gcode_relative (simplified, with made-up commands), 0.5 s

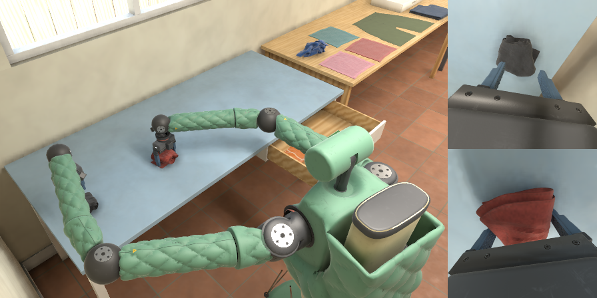R 849 319 814, -1 0 -100, 41 -91 -1, 104. L 743 767 919, 1 0 -100, -34 94 0, 69. Base. Camera -439 757 2031, 64 -39 -66, -52 -85 -1

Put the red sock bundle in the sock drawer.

T1 G91 G1 X-1.9 Y5.3 Z-0.2 A0.0 B-0.1 C0.0 S89.8
